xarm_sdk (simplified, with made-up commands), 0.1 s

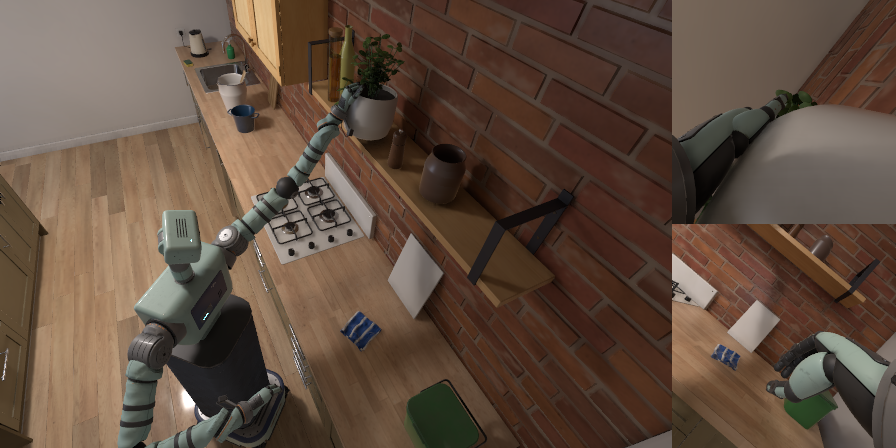R 398 -168 296, 22 52 -83, 54 64 54, 14, tips 13 26 105, 18 53 105, 3 53 105. L 398 703 983, 64 71 30, 17 25 -95, 0, tips 55 -81 67, 19 -35 52, 4 -33 53. Camera 697 -514 1590, -21 65 -73, 94 34 3
right.set_servo_cartesian([397.7, -167.8, 295.6, 146.7, -7.8, 145.2])
right.set_gripper_position(150)
right.move_thumb(12.9, 26.0, 104.6)
right.move_index(17.6, 52.7, 105.3)
right.move_middle(3.4, 53.0, 104.9)
left.set_servo_cartesian([398.2, 702.9, 983.0, -72.7, 2.2, -41.2])
left.set_gripper_position(0)
left.move_thumb(54.6, -80.7, 66.9)
left.move_index(18.8, -35.4, 51.8)
left.move_middle(4.4, -33.3, 53.3)

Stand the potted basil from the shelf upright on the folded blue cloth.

right.set_servo_cartesian([397.0, -170.0, 295.3, 146.5, -7.8, 145.3])
right.move_thumb(12.8, 26.1, 104.6)
right.move_index(17.4, 53.1, 105.0)
right.move_middle(3.5, 53.1, 105.2)
left.set_servo_cartesian([389.7, 689.7, 989.0, -71.2, 2.4, -41.6])
left.move_thumb(54.2, -80.7, 67.1)
left.move_index(19.4, -39.7, 47.4)
left.move_middle(4.3, -39.3, 47.7)
